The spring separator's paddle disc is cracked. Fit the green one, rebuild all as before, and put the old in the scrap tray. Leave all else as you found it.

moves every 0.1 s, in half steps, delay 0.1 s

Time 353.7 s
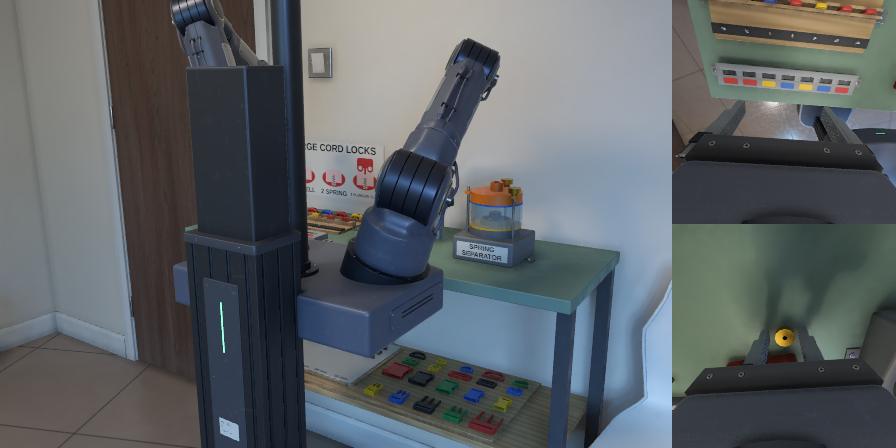C513 R555598653500600500581500442042e567492591 L445554679500600500581500441110e426463610

hold
hold
hold
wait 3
R499480497500480500500
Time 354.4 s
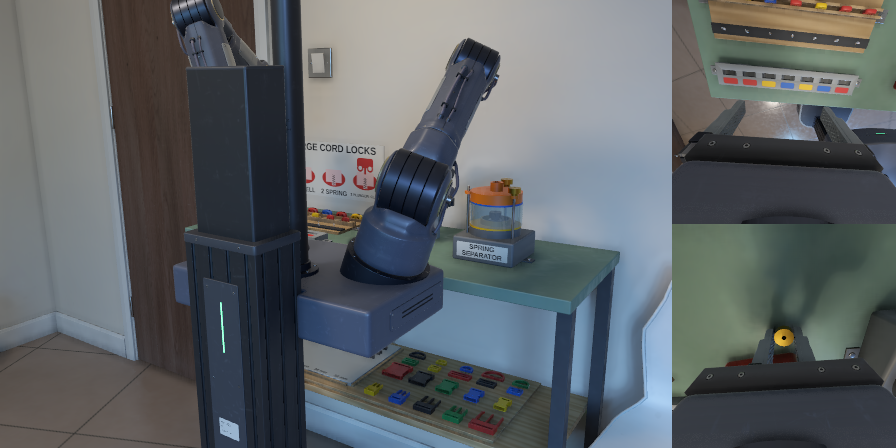C513 R556598653500600500581500442027e567492591 L445554679500600500581500441110e426463610

R499460497500458500500
R505450487500432500500
R511446476500410500500
R515438467502402501500
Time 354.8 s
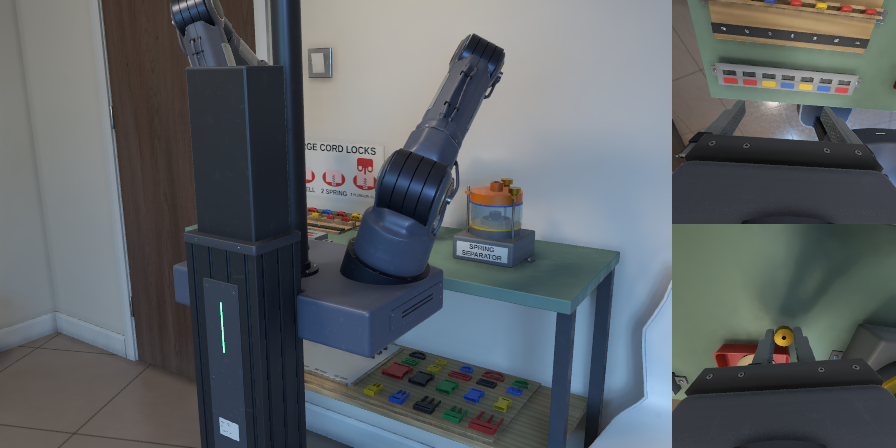C513 R556591652500600500595500470027e569490587 L445554679500600500581500441110e426463610

R518432460500398500500
R520430454500398500500e537480439
R522428449500396500500
R524430445500398500500
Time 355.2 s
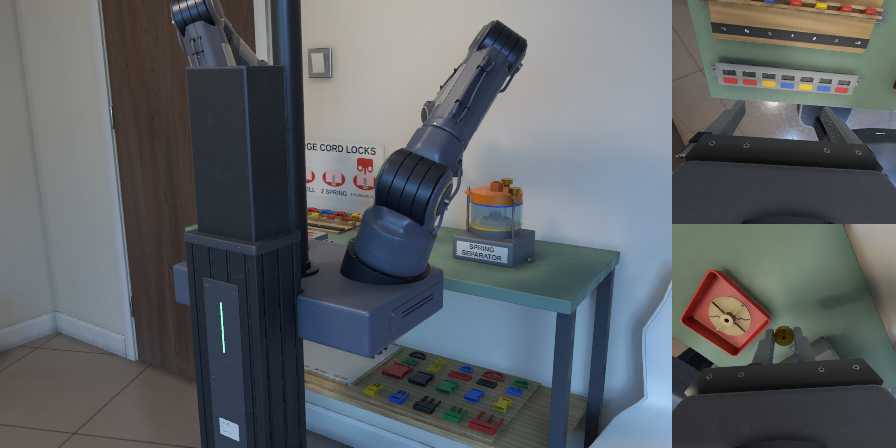C513 R560577644500600500590500544027e576485575 L445554679500600500581500441110e426463610

R522432442500398500500
R524436443500398500500
R525440441500396500500
R524448445498398499500
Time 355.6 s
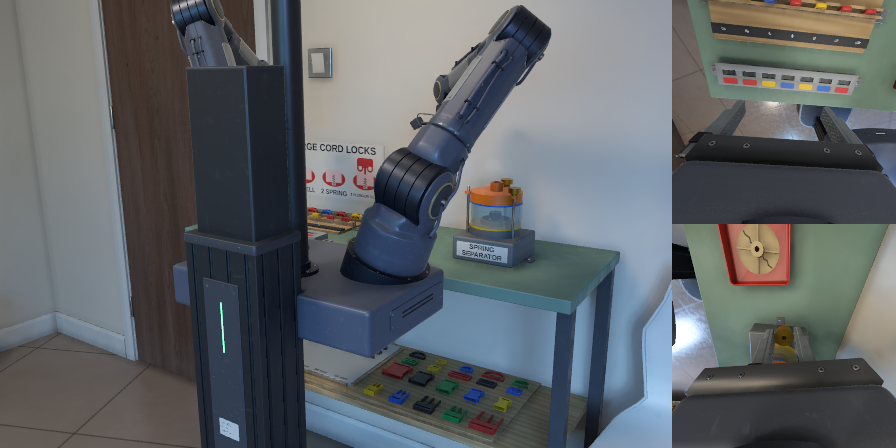C513 R565562632500600501534499594027e581479558 L445554679500600500581500441110e426463610

R521456450500400500500e513496445
R519468456500400500500e515500450
R517480462500400500500e513502460
R512494470500402500500e515508473
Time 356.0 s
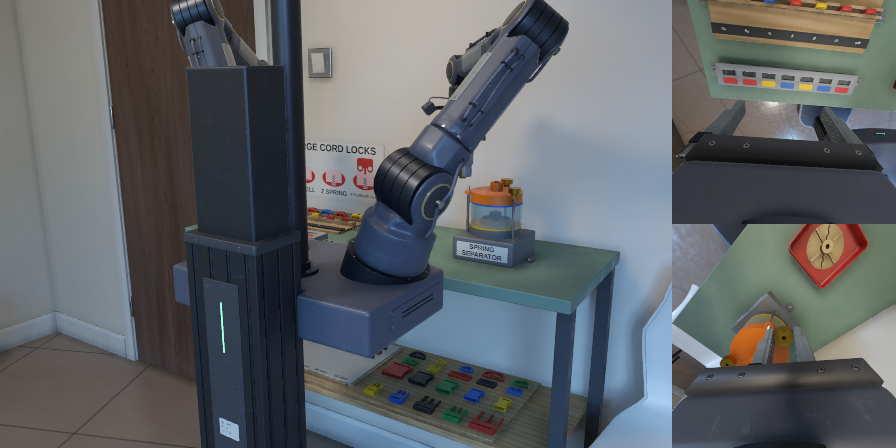C513 R570553621500600500458500591027e584478545 L445554679500600500581500441110e426463610

R509506478500406500500e518514481
R503516486500428500500e518516492
R500520494500454500500
R499514497500480500500
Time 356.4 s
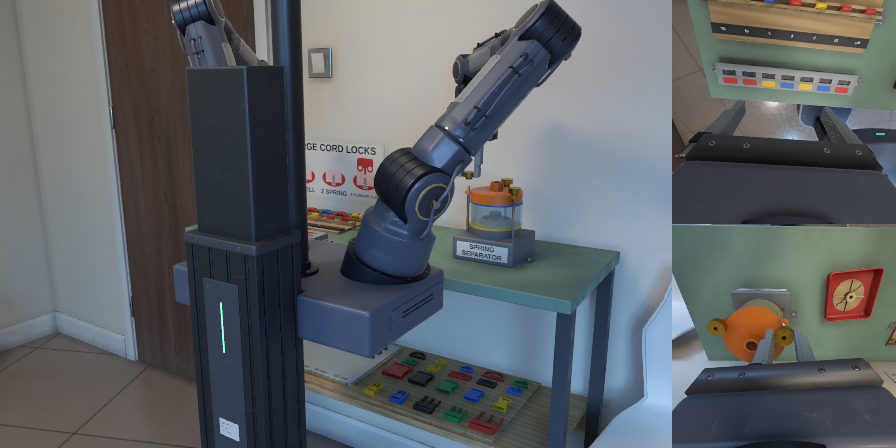C513 R572554616500600500411500546027e587480541 L445554679500600500581500441110e426463610

hold
hold
hold
R500500500
R500502500
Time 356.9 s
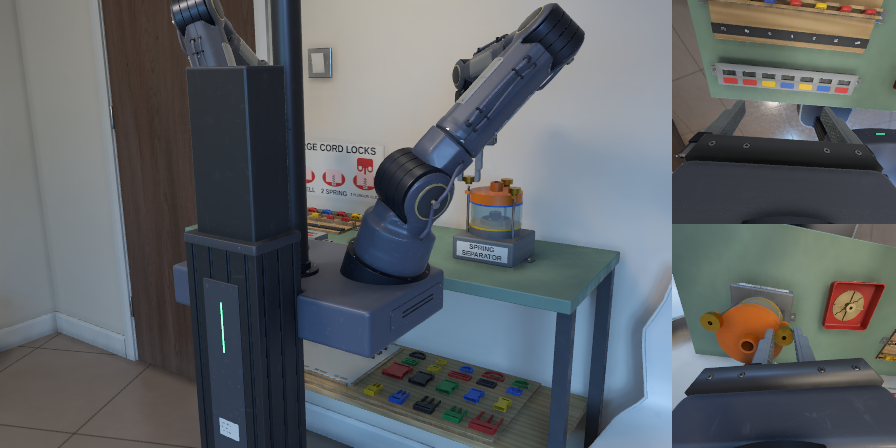C513 R572556616500600500407500538027e588481541 L445554679500600500581500441110e426463610

R498506499
R499508497
R499508497
R501508498
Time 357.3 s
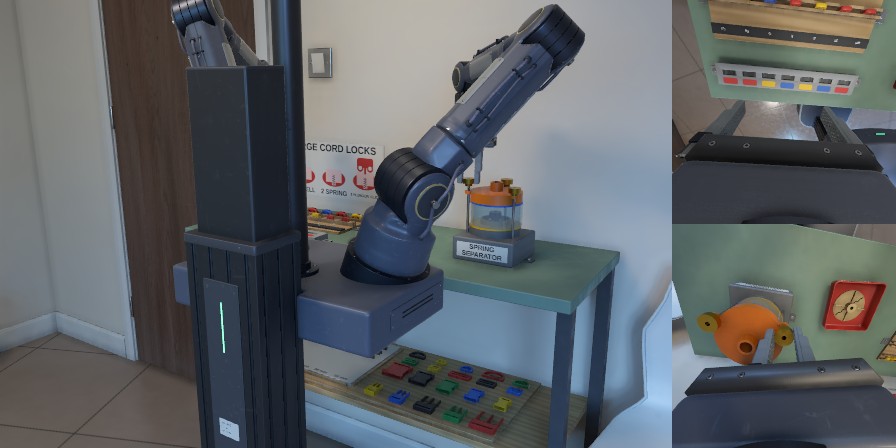C513 R572557616500600500407500538027e588481541 L445554679500600500581500441110e426463610

R501508498
R499508497
R499504497
R499498497
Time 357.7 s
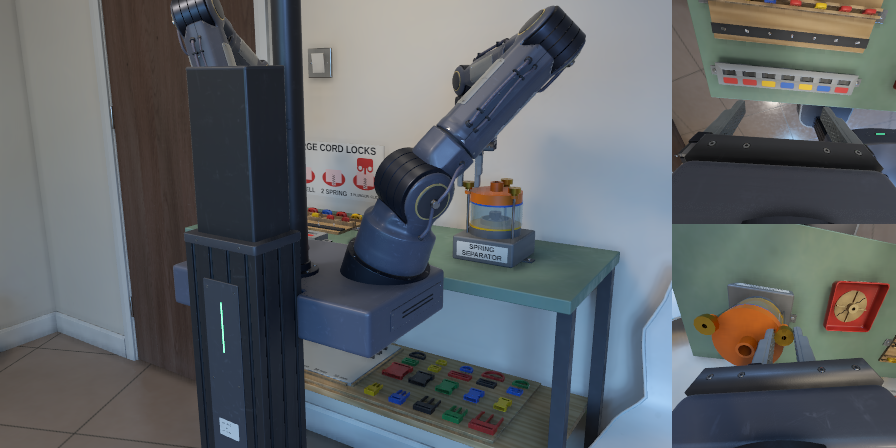C513 R572559616500600500407500538027e589482542 L445553679500600500581500441110e426463610

hold
hold
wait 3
R499498497500546500504
R499498497500592500500
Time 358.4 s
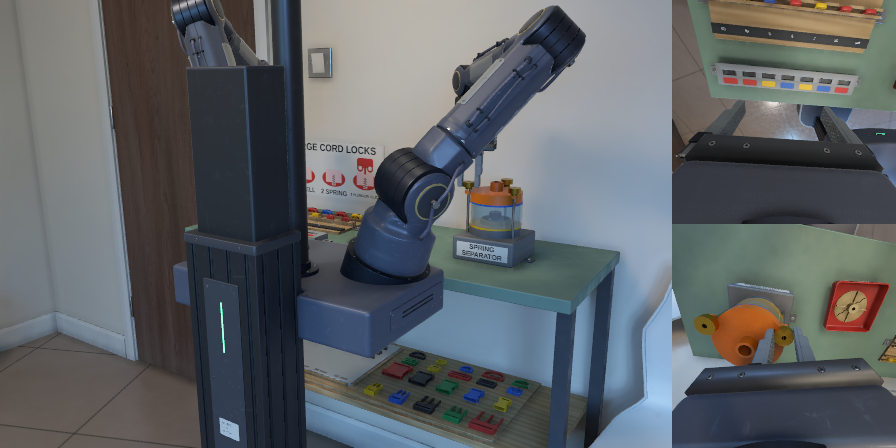C513 R572559616500600500409500542027e589482542 L445554679500600500581500441110e426463610

R499498497500610500500
R499498497500610500500
R499498497500610500500
R501498498500608500500
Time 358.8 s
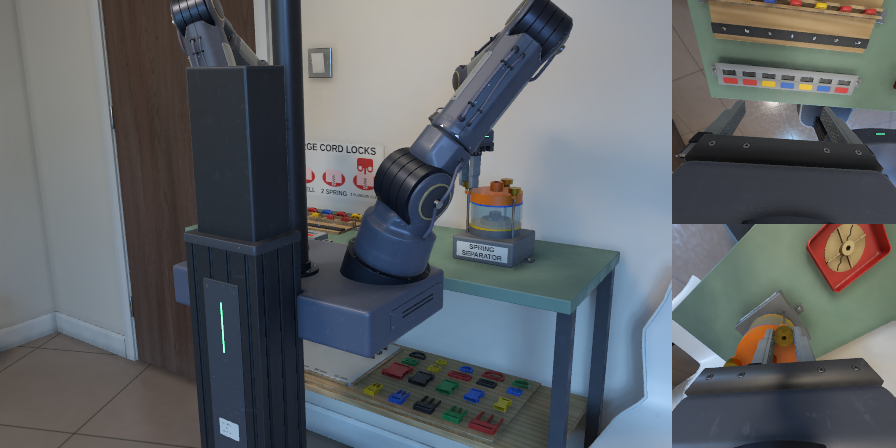C513 R572559616500600500469500595027e583477542 L445554679500600500581500441110e426463610

R501498498500610500500
R499498497500612500500e484490502
R499498497500608500500
R499498497500608500500
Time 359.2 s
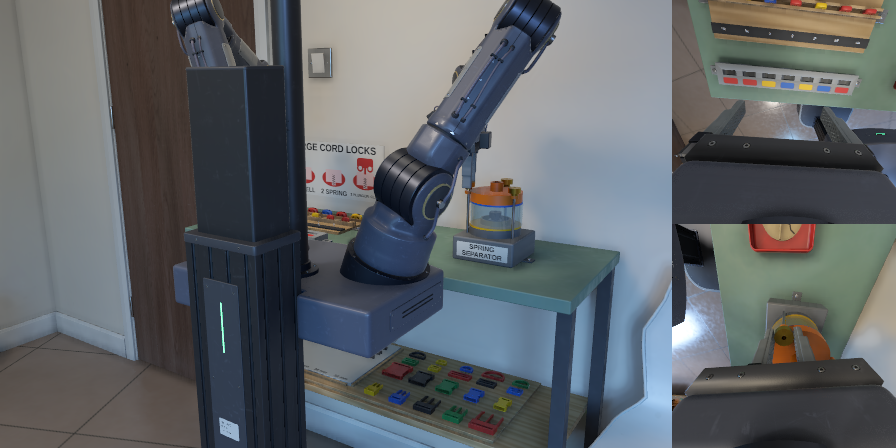C513 R572559616500600500550500587027e579474542 L445554679500600500581500441110e426463610

R499498497500610500500
R500498496500612500500
R500498496500612500500
R500498496499612502500
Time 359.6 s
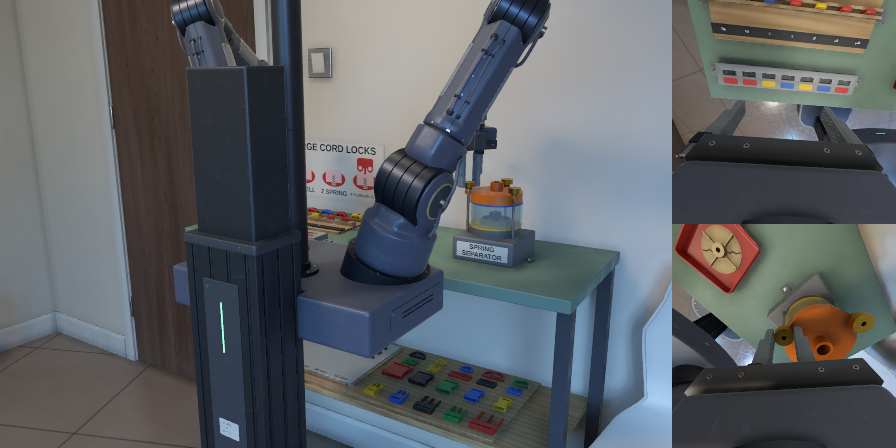C513 R572559616500600500599500511027e573470543 L445554679500600500581500441110e426463610

R500498496499610502500
R499498497500612500500
R499498497500610500500
R499498497499610502500
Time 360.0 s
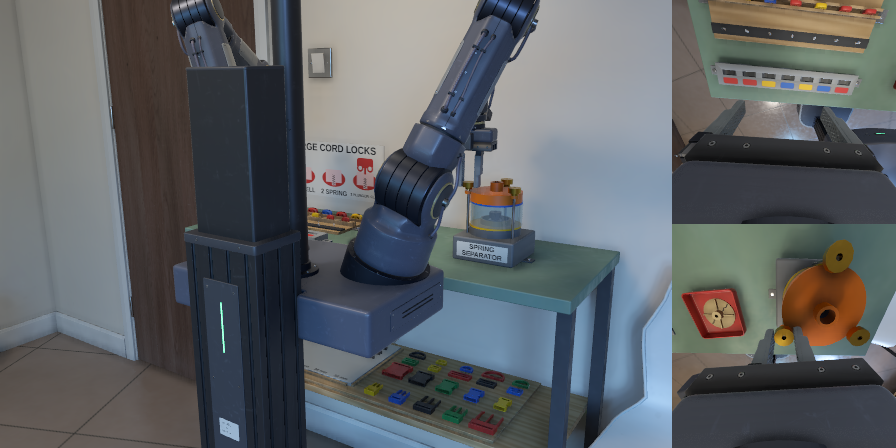C513 R572559616500600500581500442027e570469544 L445554679500600500581500441110e426463610

R497498497499610502500e492496503
R497498497500610500500
R497498497500612500500
R497498497500612500500
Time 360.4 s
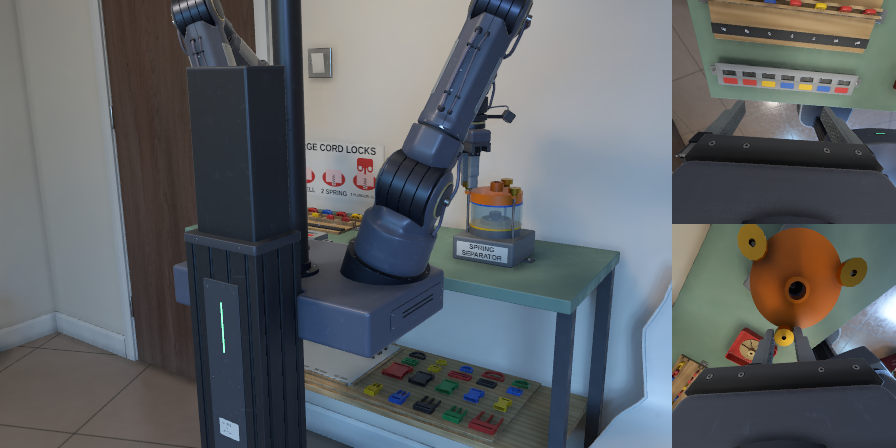C513 R572559616500600500511500401027e568467545 L446554679500600500581500441110e426463610

R497498497500610500500
R499498497502612501500
R499498497502610501500
R499498497500610500510
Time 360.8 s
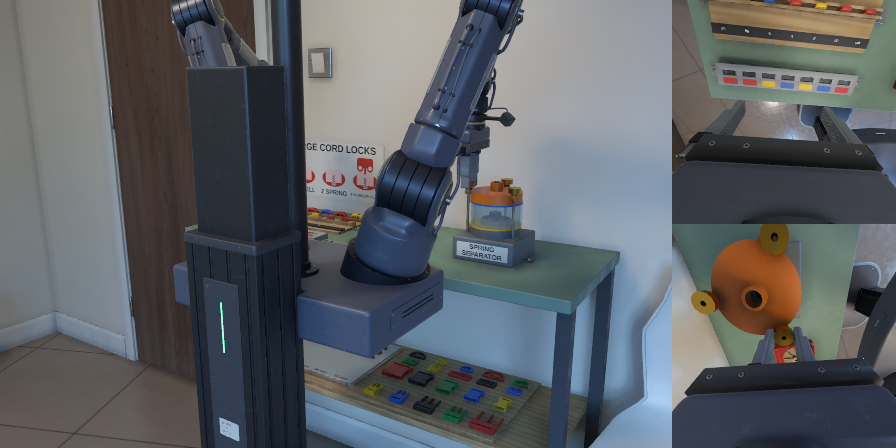C513 R572559616500600500434500425027e564466546 L445554679500600500581500441110e426463610

R499498497500612500508
R498500499500598500500
R498498499500518500500
R498498499500436500500
